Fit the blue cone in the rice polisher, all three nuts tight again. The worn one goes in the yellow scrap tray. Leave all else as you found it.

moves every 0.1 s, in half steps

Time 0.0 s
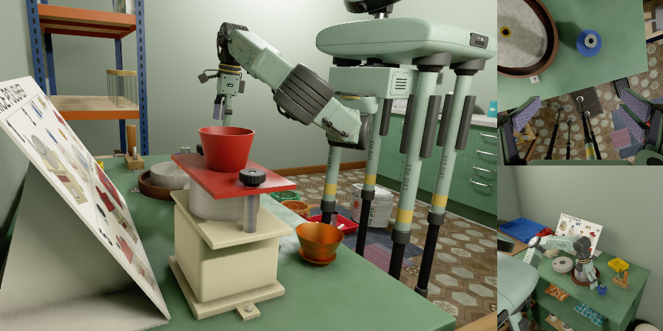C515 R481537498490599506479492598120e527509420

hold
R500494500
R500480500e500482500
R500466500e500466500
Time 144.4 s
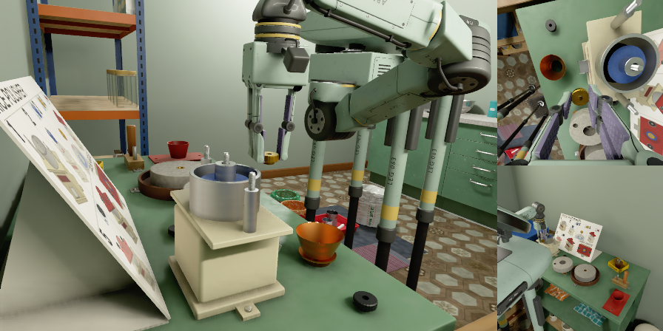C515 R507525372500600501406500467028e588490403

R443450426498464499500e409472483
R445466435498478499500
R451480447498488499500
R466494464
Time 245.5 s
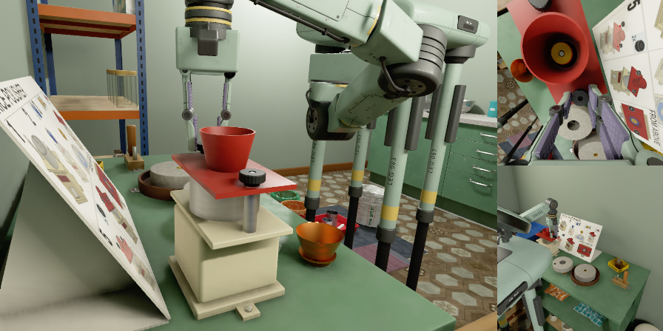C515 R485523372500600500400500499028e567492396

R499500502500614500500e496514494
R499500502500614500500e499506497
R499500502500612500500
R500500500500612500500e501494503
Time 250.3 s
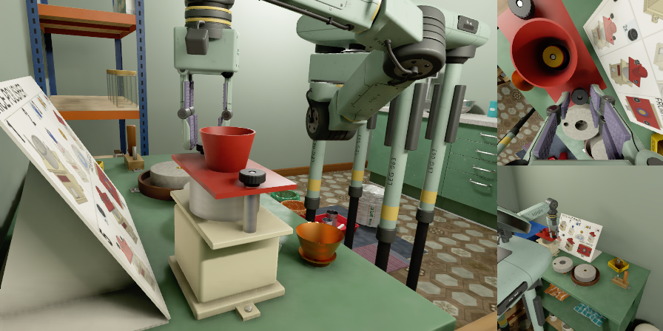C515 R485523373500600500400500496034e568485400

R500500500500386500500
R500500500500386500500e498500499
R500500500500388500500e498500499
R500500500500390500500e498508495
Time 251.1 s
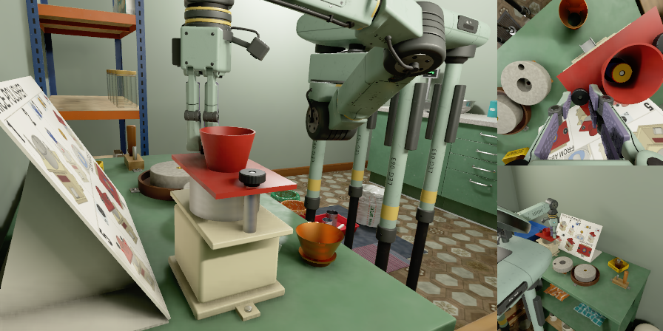C515 R485523372500600500487500401029e568483401

R500500500500546500500
R500502500500590500500
R500502500500612500500
R500502500500612500500
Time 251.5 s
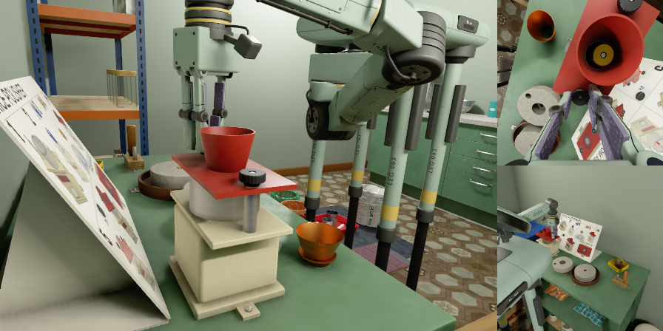C515 R485523372500600500431500427028e567487398

R500502500500610500490
R500500500500614500500
R500500500500612500500
R500500500500614500500
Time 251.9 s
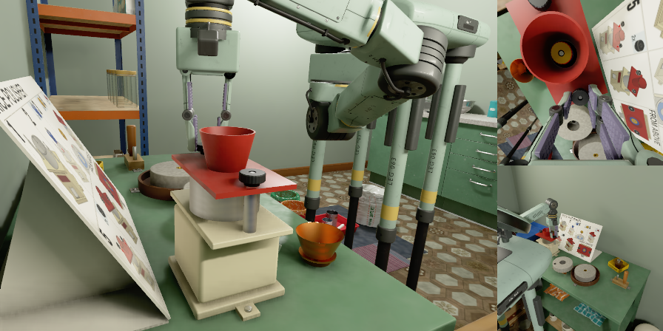C515 R485523372500600500400500500028e567493396

R500502500501614498500e497508497
R500502500501614498500
R500502500500614500500e500500500
R500502500500612500500e501494503
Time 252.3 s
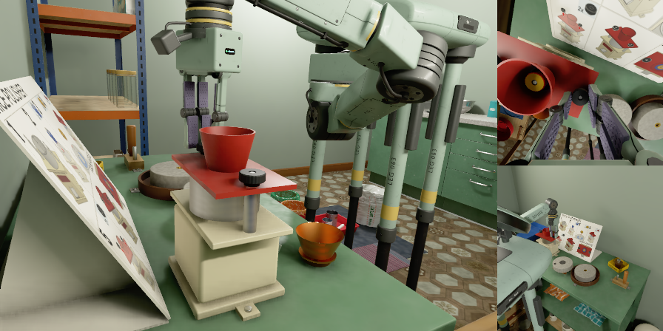C515 R485523372500600500432500573028e566495395

R500502500500612500500
R500502500500612500500e500500500
R500502500500612500500e500498500
R500502500500612500500
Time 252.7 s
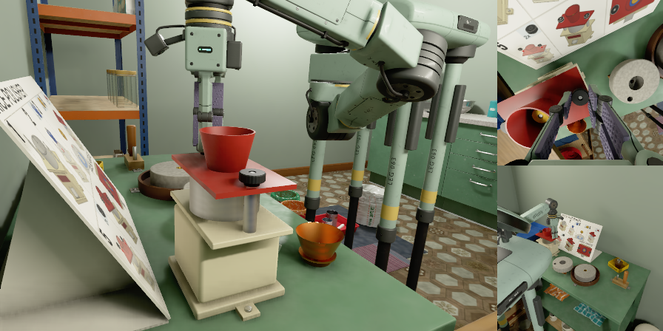C515 R485523372500600500506500600028e566494395

R500502500500610500500e502500501
R500500500500612500500
R500502500500612500500e501494503
R500502500500612500500e503494503
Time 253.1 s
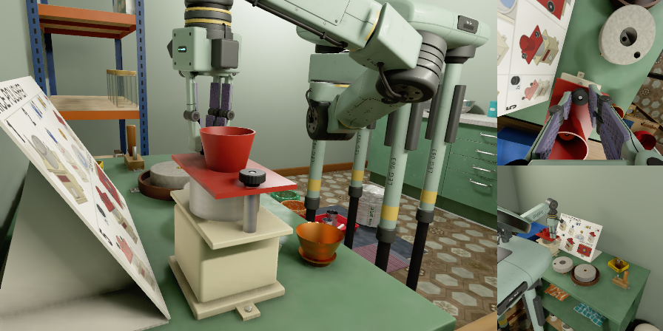C515 R485523372500600500577500564028e566495395

R502502501500614500500
R502502501500612500500e502500501
R502502501500612500500
R500502500500614500500e501504498
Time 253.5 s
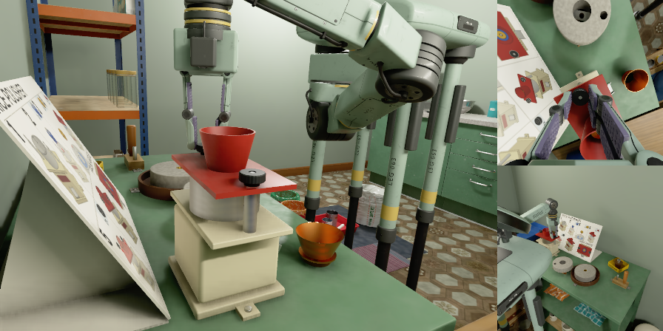C515 R485523372500600500599500489028e566494395

R500502500500614500500e504496502
R500502500500614500500
R500502500500612500500
R500500500500606500500
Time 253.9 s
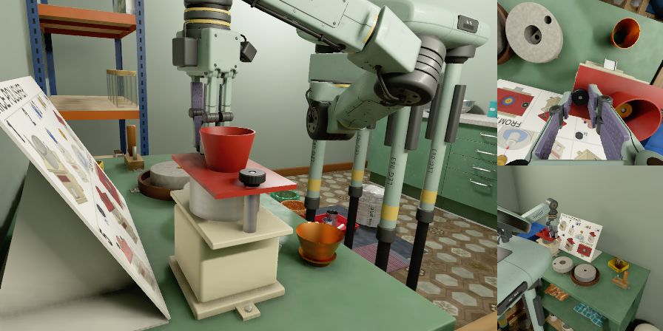C515 R485523372500600500560500420028e565496394

R500500500500568500500
hold
hold
hold
R500500500500496500510
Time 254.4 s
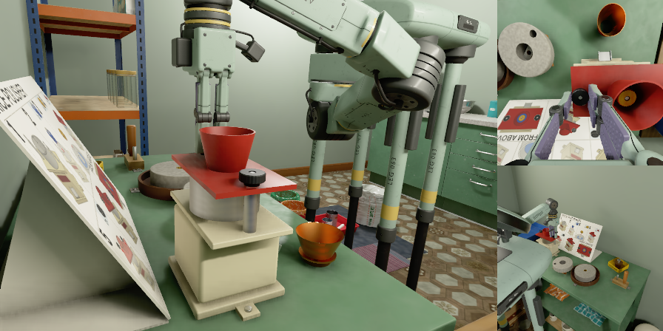C515 R485523372500600500542500409028e565498394

R500500500500486500506
R500500500500450500500
R500498500500412500500e509476510
R500498500500392500500
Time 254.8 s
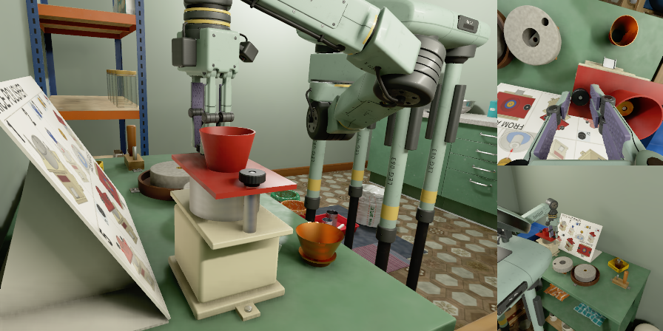C515 R485523373501600500571500430034e565495395

R500498500499390502500
R500500500499388502500
R500500500500388500500
R500500500500388500500e506468518
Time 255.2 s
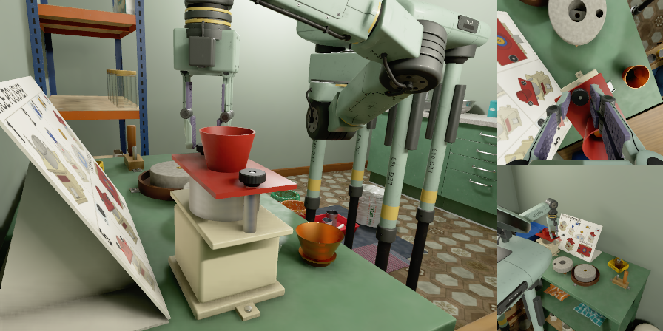C515 R485523373500600500600500503034e567490397

R500500500500388500500
R500500500500388500500
R500500500499388502500e503492503
R500500500499388502500e504502500
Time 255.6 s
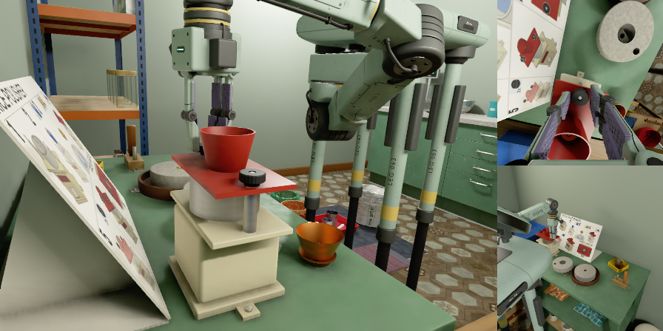C515 R484523373500600500567500575034e568485400

R500500500500390500500e502506496
R500500500500386500500e500500500
R500500500500388500500e501504498
R502500501500388500500
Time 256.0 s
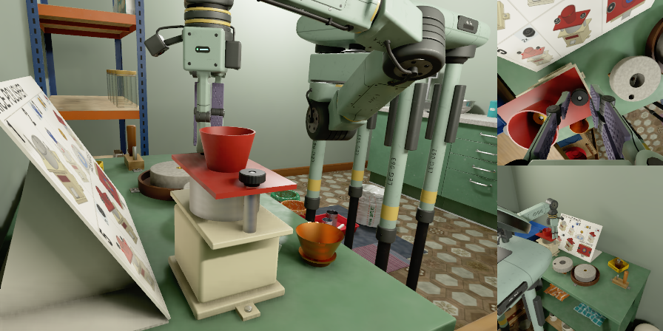C515 R485523373500600500492500600034e568485400

R500500500500388500500e501502498
R500500500500386500500
R500500500500388500500e500508496
R500500500500388500500
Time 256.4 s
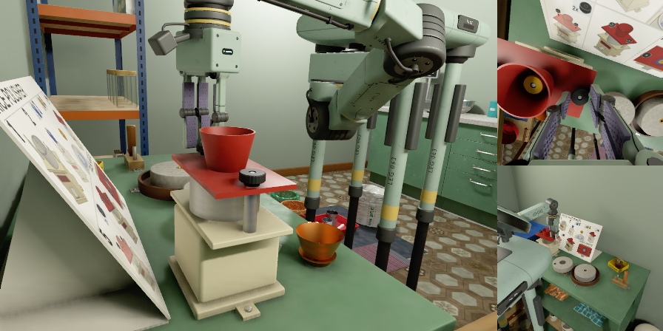C515 R485523373500600500423500563034e568485400

R500500500500386500500e500504500
R501500498500388500500e500502500
R500500500500390500500e500508496
R500500500500390500500e500500500
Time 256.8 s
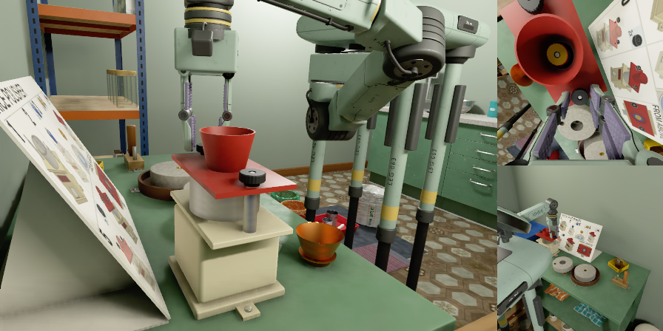C515 R485523372500600500401500487034e568485399

R499500502500386500500e501494503
R500500500500386500500e500500500
R500500500500388500500
R501502498500386500500e501486509
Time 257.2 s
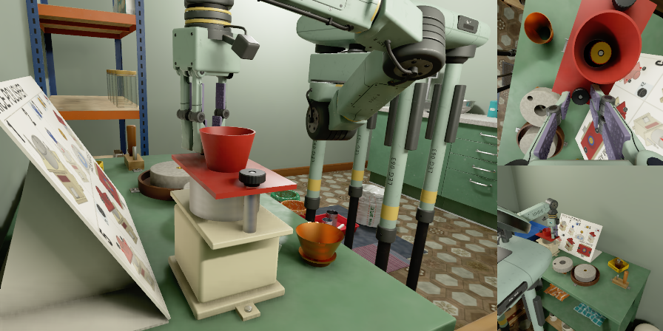C515 R485524373500600500442500419034e568484400

R501500498500396500486e501496503
R500500500500438500500
R500502500500488500500
R500500500500544500500
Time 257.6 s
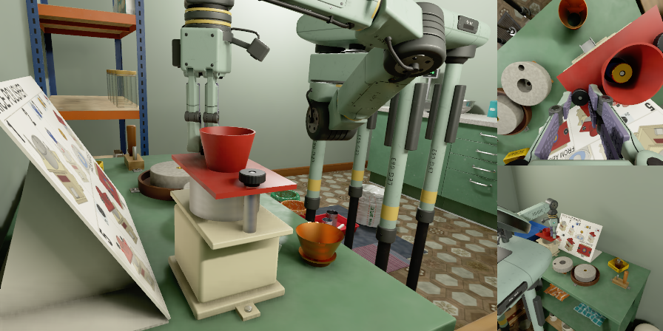C515 R485524372500600500484500401029e568484400

R500500500500584500500e496530483
R500500500500602500500
R500500500500604500500
R500500500500606500500
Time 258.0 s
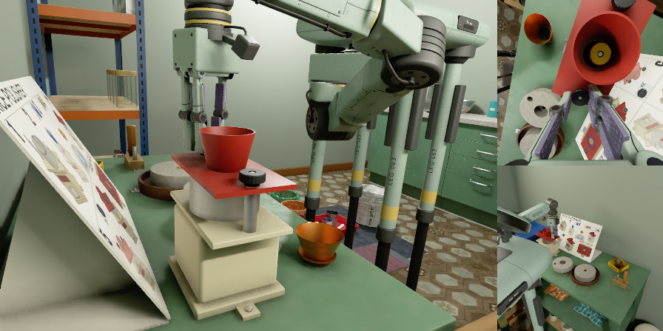C515 R485524372500600500427500432028e567490397

R500500500500606500500
R500500500500606500500
R499500502500604500500
R499500502500606500500e501504498
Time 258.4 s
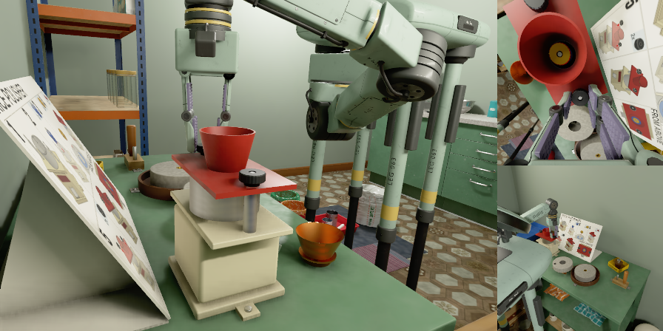C515 R485524372500600499400500501028e566495395

R500500500500606500500
R500500500500604500500e501494503
R500500500500606500500e501494503
R502500501501606498500
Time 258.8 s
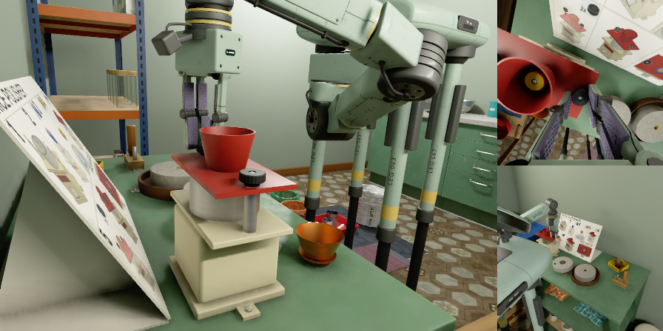C515 R485524372500600499429500571028e566494395

R502500501501604498500e498502499
R502500501500606500500e499494502
R502500501500606500500
R502500501500604500500e500496500
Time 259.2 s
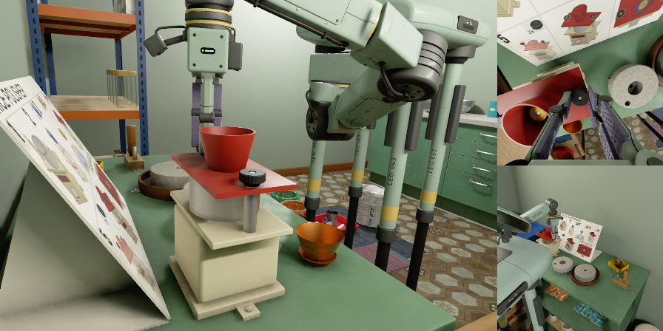C515 R484524372499600500497500600028e566495395

R502500501500604500500
R502500501500604500500e497508497
R502500501500602500500e499496502
R502500501500586500500
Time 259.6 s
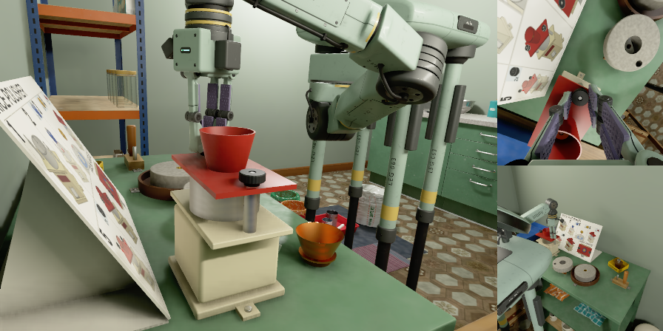C515 R485524372499600500566500575028e566495395

R500500500498566499500e500498500
R500500500498546499500
R500500500500534500500
R501500498500520500500
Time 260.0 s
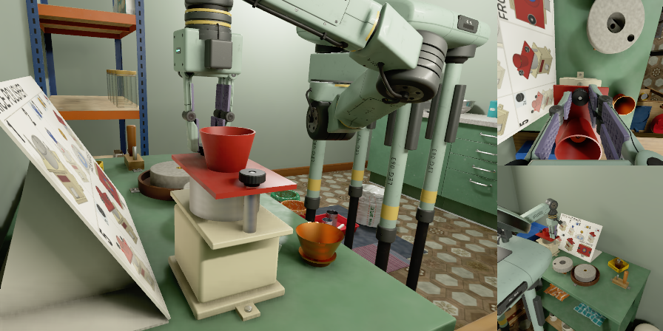C515 R485524373500600500588500547028e566495395

hold
hold
R500500500500502500510
R500500500500502500507
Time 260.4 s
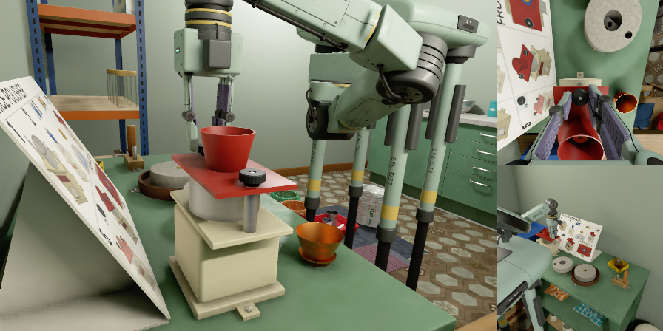C515 R485524372500600500590500544029e566495395

hold
hold
R500498500
R502484501
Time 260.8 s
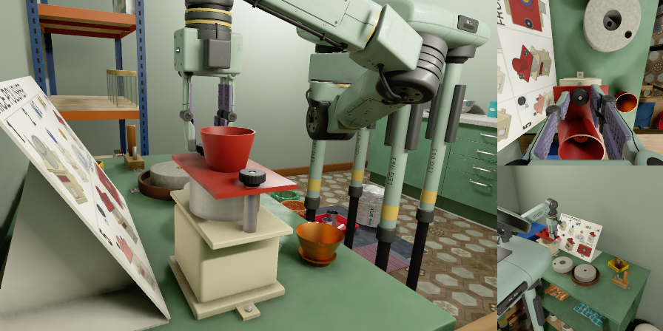C515 R485523372500600500590500543035e566495395

R503466503497498501500
R508456512491490507500
R515454522481480514540
R525456533473472523540
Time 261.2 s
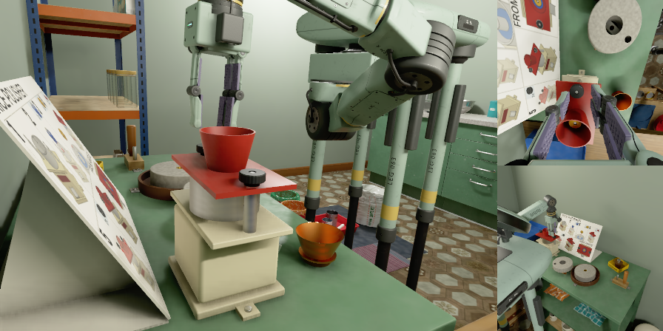C515 R487514376493599490585511551039e570491397

R529458543467466532540
R534464554465462537540
R534468558466462540540e596498541
R536474559469464541540e579528523
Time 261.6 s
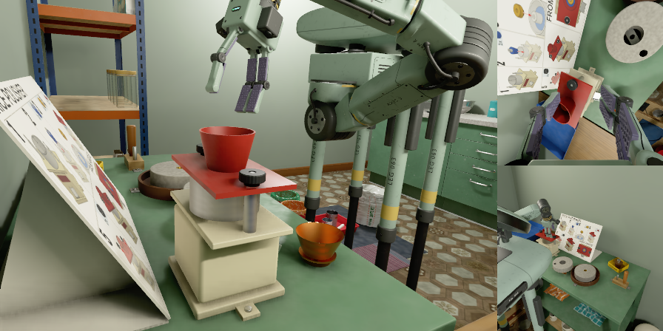C515 R494507387474588461561546564072e591488405

R535476556473468543540e566538517
R532480546480474537540
R527484538486482527535
R521488526494490515500
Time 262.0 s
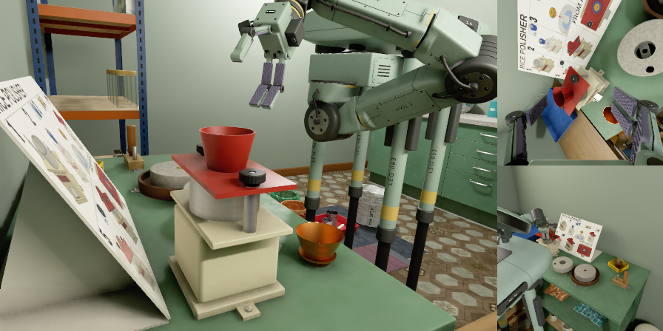C515 R501503396462574444536568564108e603493410

R514492517
R508496508
R503498503500500500500
hold
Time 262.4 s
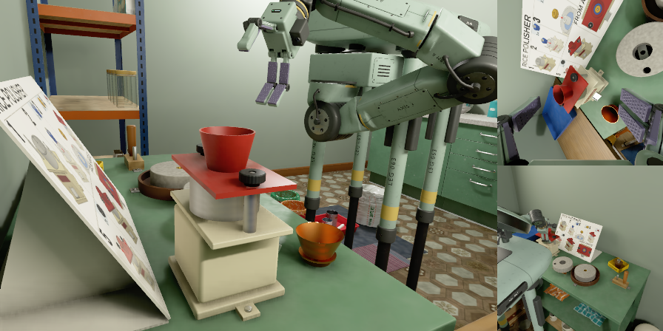C515 R502502398462573443535568564120e605494411

hold
hold
hold
hold
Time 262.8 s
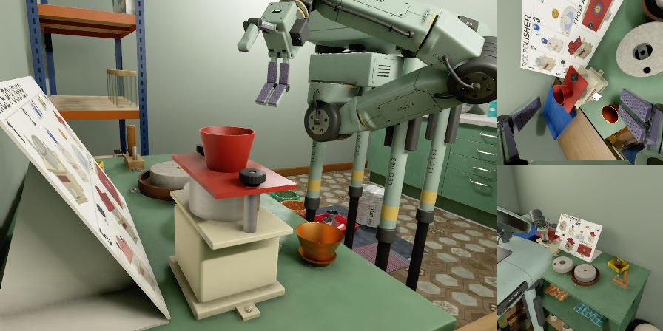C515 R502502398462573443535568564120e605494411

hold
hold
hold
hold
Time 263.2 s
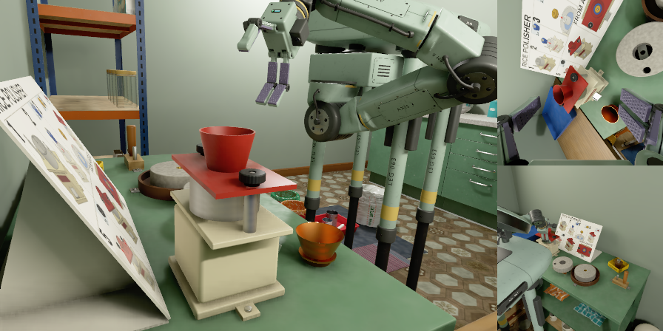C515 R502502398462573443535568564120e605494411

done
